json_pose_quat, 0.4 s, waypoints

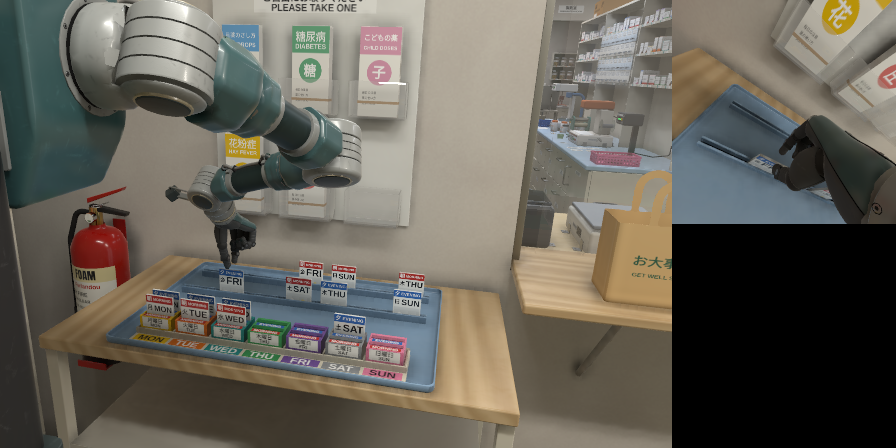R 589 -14 98, 2 1 -100, 99 -13 2, 7, tips 15 31 124, 15 63 126, 7 43 74, -10 40 66, -22 39 60. Base. Camera -476 -450 527, 94 17 -28, 19 -98 3
{"arm": {"position": [0.589, -0.014, 0.098], "rotation": [0.002, 0.751, 0.660, 0.009], "gripper": 0.007, "thumb": [0.015, 0.031, 0.124], "index": [0.015, 0.063, 0.126], "middle": [0.007, 0.043, 0.074], "ring": [-0.010, 0.040, 0.066], "little": [-0.022, 0.039, 0.060]}, "base": [0.000, 0.000, 0.000]}

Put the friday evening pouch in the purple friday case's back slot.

{"arm": {"position": [0.589, -0.013, 0.088], "gripper": 0.006, "index": [0.015, 0.062, 0.126], "middle": [0.007, 0.043, 0.073], "ring": [-0.010, 0.041, 0.066], "little": [-0.021, 0.039, 0.060]}}
